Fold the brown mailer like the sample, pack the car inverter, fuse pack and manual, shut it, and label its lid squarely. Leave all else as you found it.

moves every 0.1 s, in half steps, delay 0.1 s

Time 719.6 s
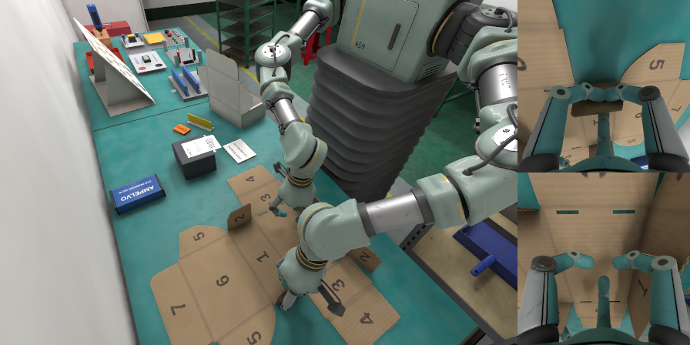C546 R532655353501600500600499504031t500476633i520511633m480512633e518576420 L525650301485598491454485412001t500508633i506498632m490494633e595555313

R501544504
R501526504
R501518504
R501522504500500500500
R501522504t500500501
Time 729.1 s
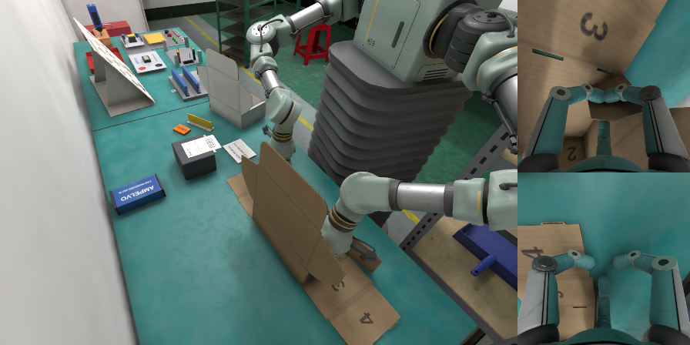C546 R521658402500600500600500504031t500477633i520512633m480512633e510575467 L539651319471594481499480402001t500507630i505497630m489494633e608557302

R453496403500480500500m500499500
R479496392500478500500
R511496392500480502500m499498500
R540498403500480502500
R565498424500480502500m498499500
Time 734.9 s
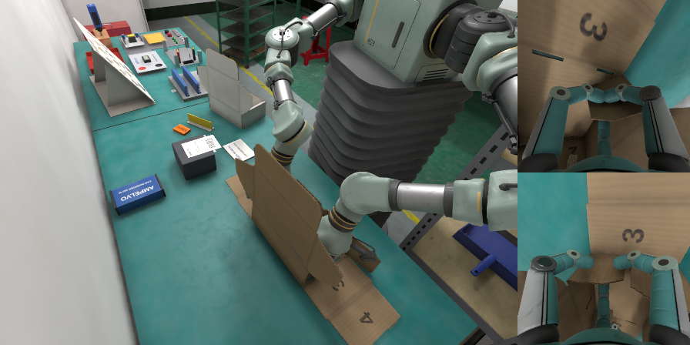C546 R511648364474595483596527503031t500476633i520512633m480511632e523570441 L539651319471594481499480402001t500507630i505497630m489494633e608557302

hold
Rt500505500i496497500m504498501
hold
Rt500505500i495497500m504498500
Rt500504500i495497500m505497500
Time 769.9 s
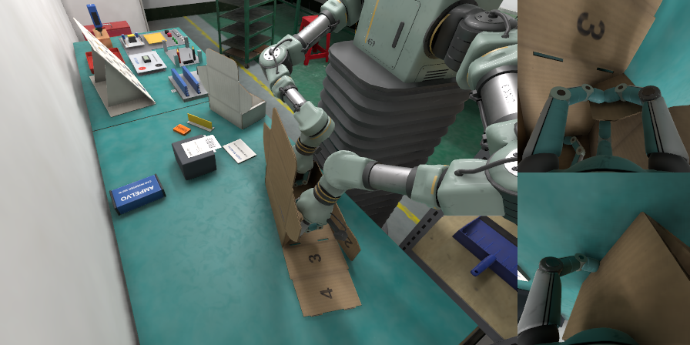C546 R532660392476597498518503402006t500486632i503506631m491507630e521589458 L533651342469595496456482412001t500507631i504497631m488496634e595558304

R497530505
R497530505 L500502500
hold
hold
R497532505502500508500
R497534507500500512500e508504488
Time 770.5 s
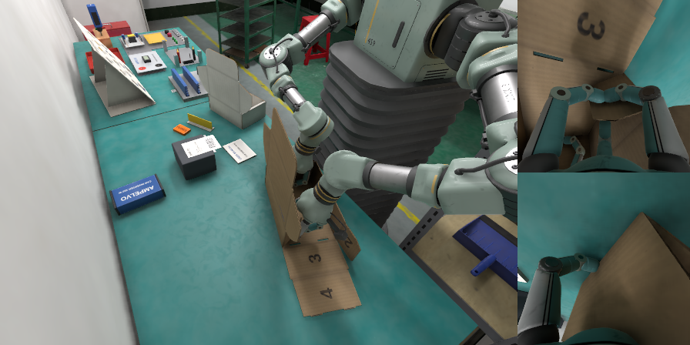C546 R532660392477597498519502402005t500485632i503505630m491506630e521589458 L533651342469595496456481412001t500507631i504497631m488496634e595558305

R497536507501500514500e509498482
R497538507501500516500e509498482
hold
hold
hold
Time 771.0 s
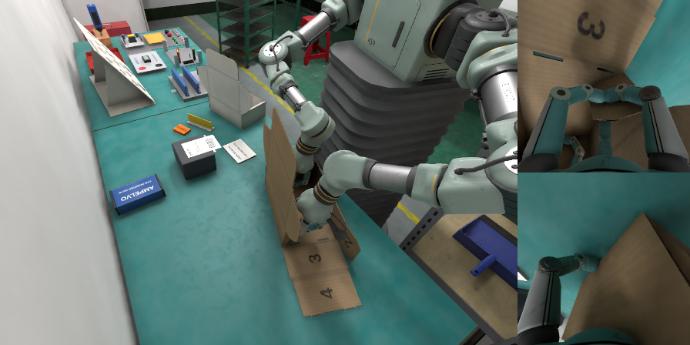C546 R532660392475597497519502402005t500485632i503505630m491506630e520586457 L533651342469595496456481412001t500507631i504497631m488496634e595558305

hold
Rt500509496i494493495m505496497 Lt500494497i493504494m514505491
R497540507t500507497i496494497m503497498 Lt500496498i494504496m513504493
R497542507t500506497i497495497m502498498 Li496503497m511504494
Rt500506498i498495498m501498499 Lt500497498m510503494
R497544507t500505498i498496499m500499500 Lt500497499i497502498m510503495
Ri499496499 Lt500498499m510502495
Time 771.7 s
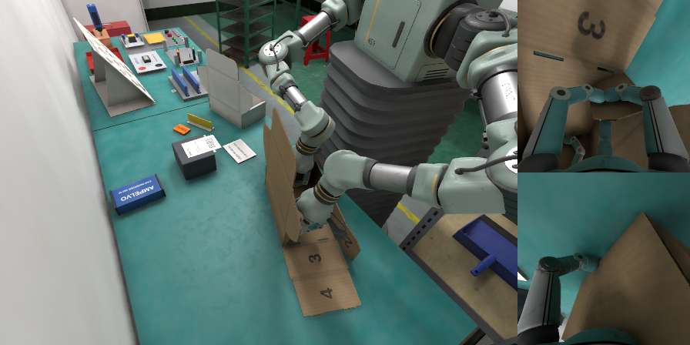C546 R532660392476597497519502402006t500484632i503505630m491506630e520586456 L533651342469595496456482412002t500508631i504497631m487496634e595558304

Li498502498m509502495
R497544507
Rt500505499m500500501
Ri500497500 Li498502499
Rm499500501 Lm509501496
hold
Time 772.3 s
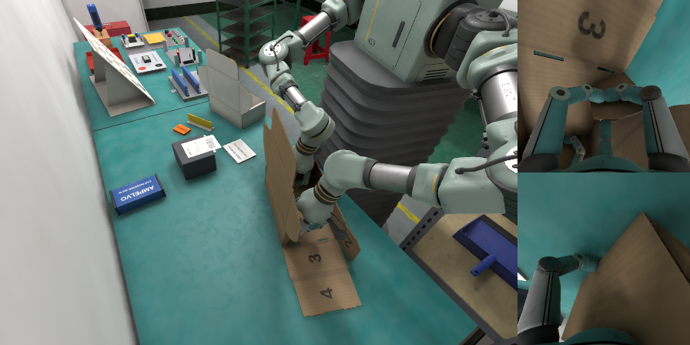C546 R532660392476597497519502402006t500484632i503505630m490506630e520586456 L533651342469595496456482412002t500508631i505497631m487496634e595558304

R497544507503502516500
R495542507504500522500e518510478
R493540507507500525500e520502468
R491538508510498529500e521498463 Lm508501496
R489538508509500527500e522502465
hold
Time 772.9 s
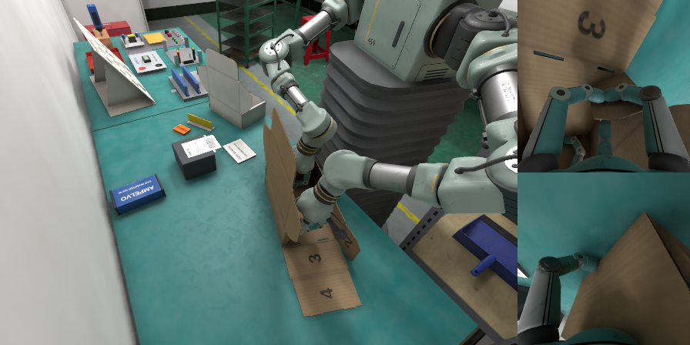C546 R531659392472596498521504402007t500484633i504506631m490506630e520583454 L533651343469595496456482412002t500508631i505497631m487496634e595558304

hold
hold
Rt500505497i498495499m502499499 Lt500499500i499501499
Rt500509494i493492494m507496495 Lt500504500i504498500m503498497
Rt500514491i487489489m513493490 Lt500515503i514492502m493493499
Rt500515490i487488487m513492489 Lt500517501i517491501m487489499
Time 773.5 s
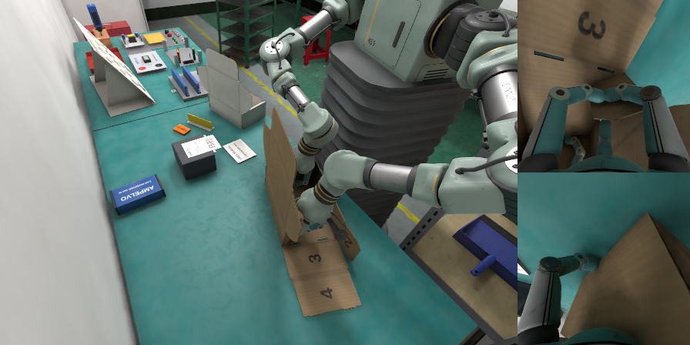C546 R531659392471596498522505403006t500485633i503506630m491506630e519583454 L533651342469595496456482412006t500510631i507495631m487495633e595558305

Ri487488488 Lt500518501i518490501m486490500
Lt500515500m491494500
Lt500512501
hold
Lt500499500
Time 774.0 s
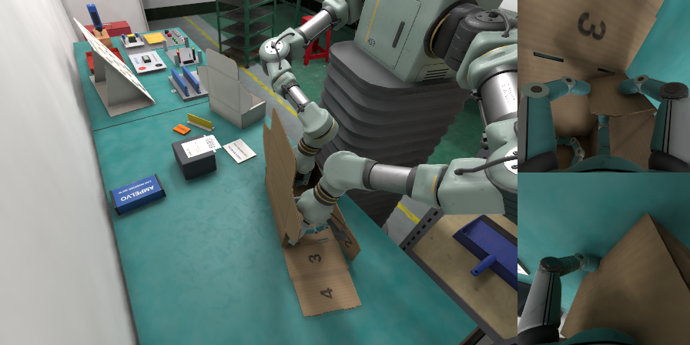C546 R531659392471596498522505403006t500485633i503506630m491506630e519583454 L533651342469595496456482412049t500536633i527485632m473485633e595558305

Lt500495499
R491538508
R493530505503504516500
R497520505502502512500 Lt500500501i499501500m501501500
R498510502501502506500 Lt500498500i496502499m504502498
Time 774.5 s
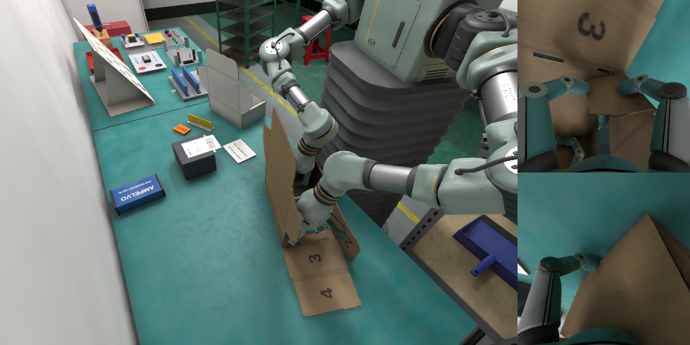C546 R531659392472596498522505403006t500485633i503506630m491506630e519583454 L533651342469595496456482412047t500532633i527484632m473484633e595558304

R500500502501502504500 Lt500496499i494503497m506504497
R500496502499502504500 Lt500500499i501500500m499499500
R500494502 Lt500501500
hold
L505492503i501499501
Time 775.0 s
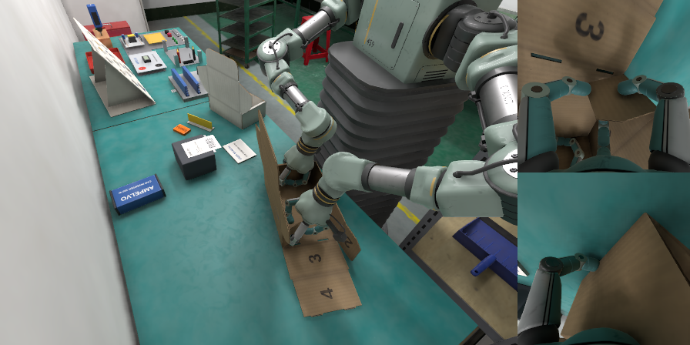C546 R531659392473596498522504403006t500485633i502506630m491506631e519583455 L532652342469595496456482412045t500531632i526485632m474485632e595558304

R502496502 L503464504
L503430504
L500404502
L502400502e519450492
L503426504
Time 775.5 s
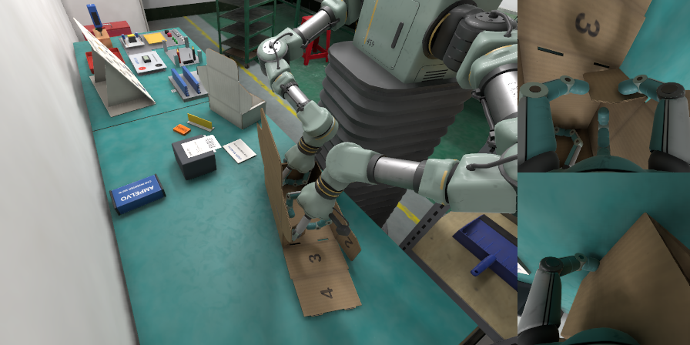C546 R531659392471596498522504403006t500485633i502506630m491506631e519582454 L533641342469595496456482412046t500531633i527485633m473484632e599552303

L503458504
hold
hold
L500498502
hold
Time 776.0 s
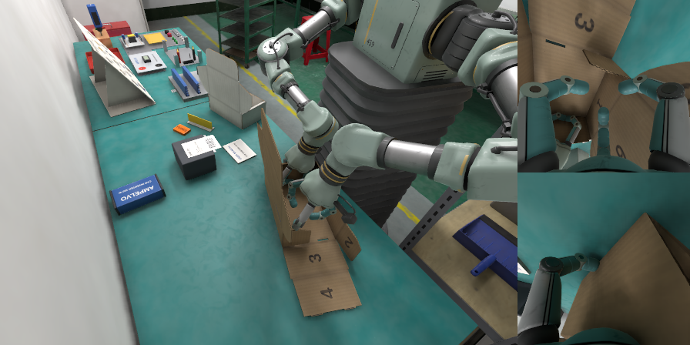C546 R531659392471596498522504403006t500485633i502506630m491506631e519582454 L533634342469595496456482412046t500531633i527485633m473484632e600549302

R494498501 L494498503t500496500i496502500m504503500
R472498501500496502500 L478498502500496500500
R447498500500494502500 L459498500500492500500t500496500i496502500
R429498500500492502500 L447498500500490500500t500495500i496503500m504502500
R422498499502490500500 L441498499500490500500t500497499i496502498m503502499
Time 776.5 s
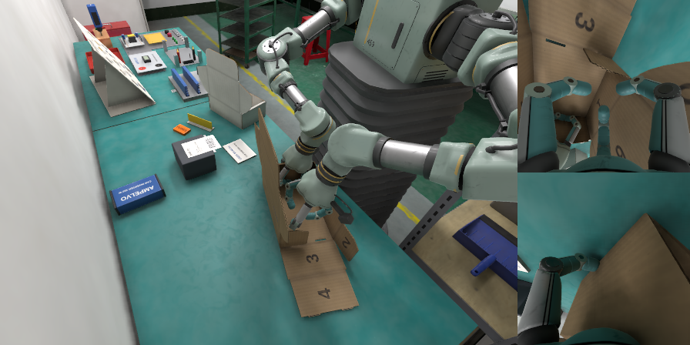C546 R526659392471596497524504403006t500485633i502506631m491506631e517582456 L529634342469595495458482411037t500527633i523487633m477487632e595549304

R422498499502490500500 L441496501500490500500t500501500i499500500m501500500
R422498499500490502500i487488487 L441496501500490500500t500499499i497502499m503501499
R424498498500490502500 L443496501500490500500t500495497i492505496m508505496e447496521
R424498498500490502500 L443496501500490500500t500500501i500500501m500500501
R424498498500490502500 L443498499498490500500t500500502m498499502
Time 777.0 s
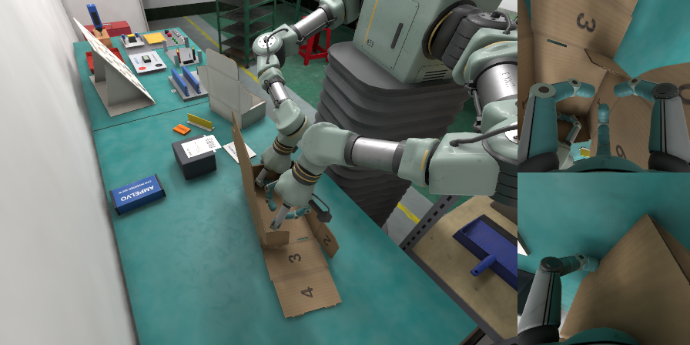C546 R510659391472596495531505405006t500485633i502506631m491506631e515580460 L517634341470595494464482408024t500522631i516491630m483490630e585549307

R431498499500492502500 L447498500498490500500
R453498501 L464498501
hold
hold
R500496502498500502500 L502496502500500502500
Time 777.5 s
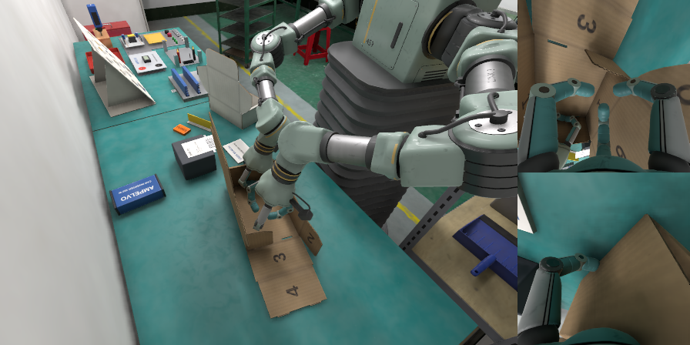C546 R500659390472596494536505407006t500485633i502506631m491506631e514580461 L508634341470595491469482407030t500523633i520488633m480489633e579549310

Ri488488486
hold
R500498502i488488487
R502500502500502502500 L506500487496510501500
R505502503500504502500 L514506467490522502500
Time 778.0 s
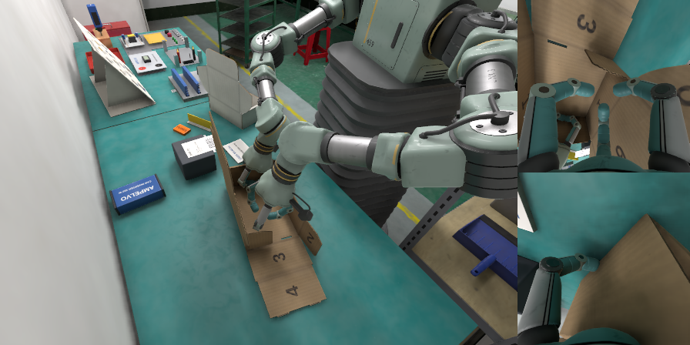C546 R499659390472596494536504407006t500485633i502506631m491506631e514580461 L508634340470595492468482407030t500523633i520488633m480489633e580549310

L517520454486528503500
L518538456486528503500
L513556471490520502500
R504502501500502502500 L506564487
L504554497e487530509
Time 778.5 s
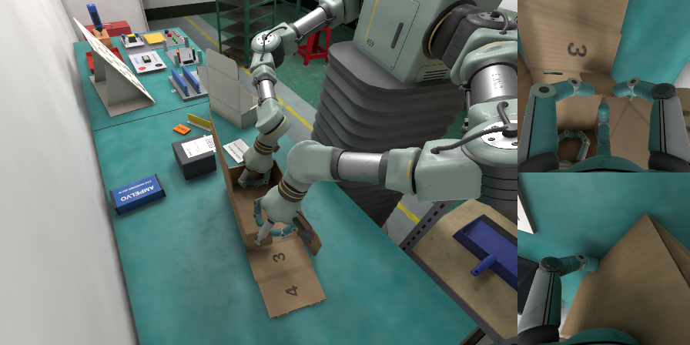C546 R500659390472596494534504406006t500485633i502506631m491506631e514580461 L511643333467594490454474415030t500523633i520488633m480489633e584553308

Le489514506
hold
hold
hold
hold
hold
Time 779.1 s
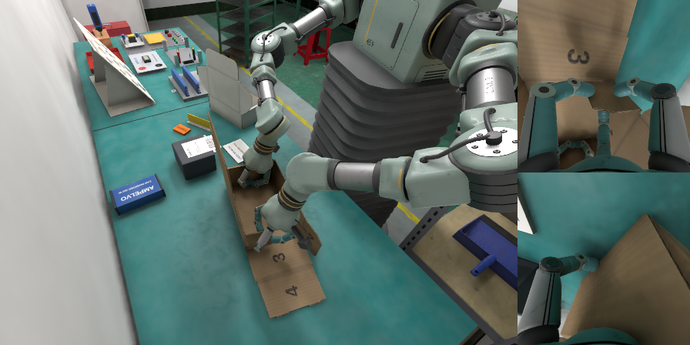C546 R500659390472596494534504406006t500485633i502506631m491506631e514580461 L511647333467594490454474415030t500523633i520488633m480489633e583555309

Lt500497500i498501500m502501500
Rt500514490i488489488 Lt500494500i495503500m504503500
Ri489489488 Lm505503500
Rm512493490 L501498504t500496500i495503500m505503500
Ri489489489 Lt500496500i495503500m505502500
Rt500513491m511493490 Lt500496500i495503500m505502500
Lt500496500i495503500m505503500
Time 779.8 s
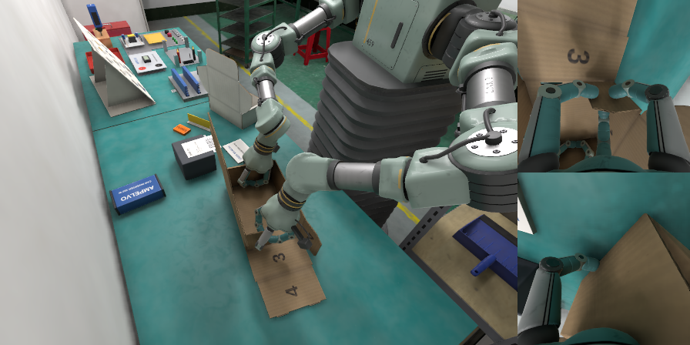C546 R500659390472596494534504406006t500485633i502506631m491506631e514580461 L511647333467594490454474415015t500515633i513492633m487492633e583555309

Lt500495499i495503499m502502499
Lt500495499i494503499m500500499
Lt500495499i494502499
Lt500495500i494502499
Lt500495500
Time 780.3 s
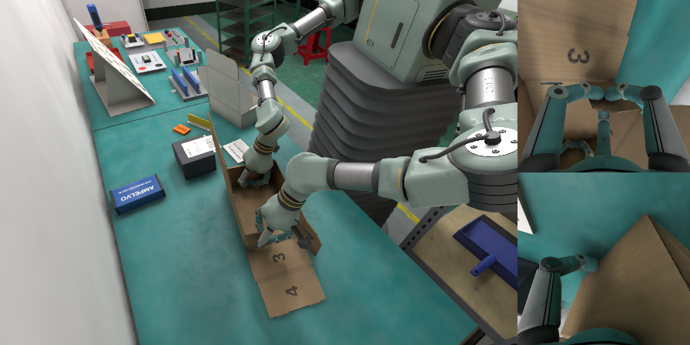C546 R500659390472596494534504406006t500485633i502506631m491506631e515580461 L511647333467594490454474415005t500508632i508496633m488493633e583555309

Lt500499499i497501497m503502498
Lt500500498i497502497m504503498
Lt500498498i495503497m505503498
Lm505503498
L501496504
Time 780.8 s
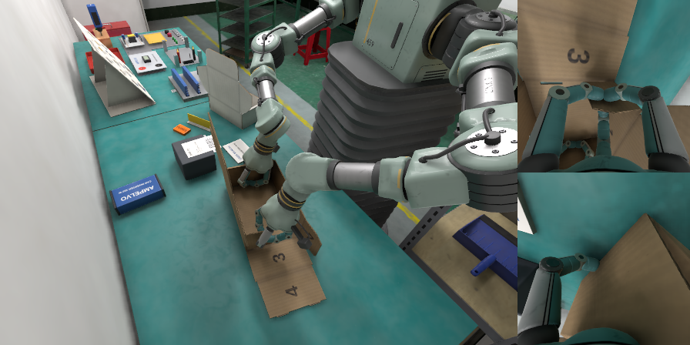C546 R500659390472596494534504406006t500485633i502506631m491506631e515580461 L511647333467594490454474415003t500507633i507497634m489493633e583555309

Li495502497
hold
L502500508500496502500
L505502513502490502500t500499499
L508508519505486503500
L508512519507484503500i495501497
R503506504501502506500 L509516515504486501500
